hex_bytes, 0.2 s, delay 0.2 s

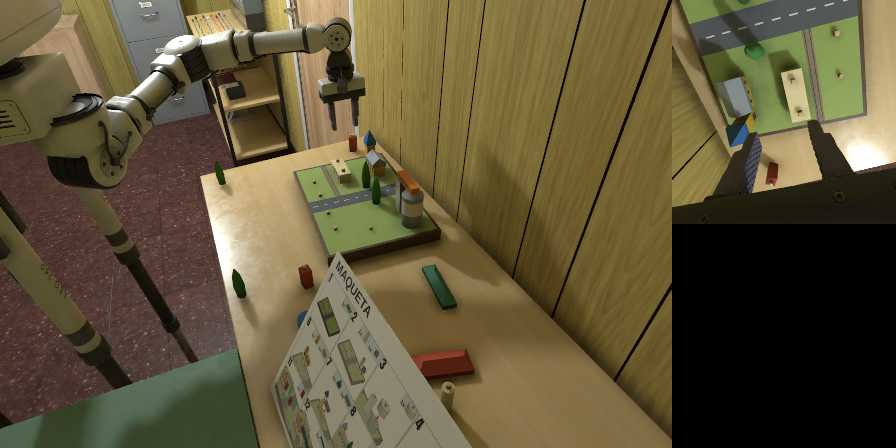R -15 499 1057, 1 100 0, -96 1 -27, 48. Base. Camera 686, -5 62 78, 100 8 0

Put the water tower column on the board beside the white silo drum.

8008008008008008008F993D843806
